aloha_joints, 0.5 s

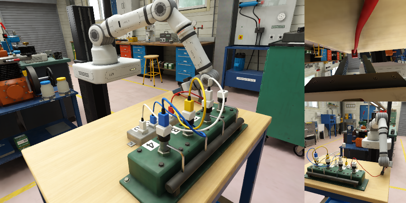R joints -17 71 79 20 91 12, 450 196 30, -88 10 -47, -11 -99 0, 40. Torso joints 569. Base. Camera 1015 -579 357, -65 66 -38, 72 69 -5
[-0.290, 1.239, 1.370, 0.351, 1.580, 0.202, 0.36, 0.569, 0.000, 0.000, 0.000]

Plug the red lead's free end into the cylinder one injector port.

[-0.290, 1.269, 1.353, 0.353, 1.573, 0.197, 0.31, 0.570, 0.000, 0.000, 0.000]
